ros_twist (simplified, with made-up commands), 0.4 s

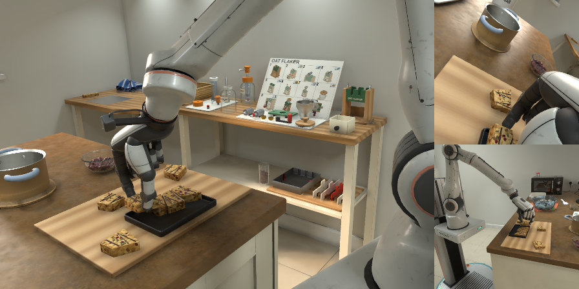R 544 232 66, 0 0 -100, 100 5 0, 26, tips 22 34 176, 22 99 178, 9 63 90, -14 60 80, -31 59 72. Base. Camera -170 523 430, 78 -54 -32, -58 -81 -5

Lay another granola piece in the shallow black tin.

twist: {linear: {x: 0.001, y: 0.000, z: -0.036}, angular: {x: 0.00, y: 0.00, z: -0.01}}
gripper: {position: 0.011}
thumb: {thumb_x: 0.000, thumb_y: -0.003, thumb_z: 0.001}
index: {index_x: 0.000, index_y: 0.000, index_z: 0.000}
middle: {middle_x: 0.000, middle_y: 0.000, middle_z: 0.000}
ring: {ring_x: 0.000, ring_y: 0.000, ring_z: 0.000}
little: {little_x: 0.000, little_y: 0.000, little_z: 0.000}
cmd_vel: {linear: {x: 0.000, y: 0.000}, angular: {z: 0.000}}
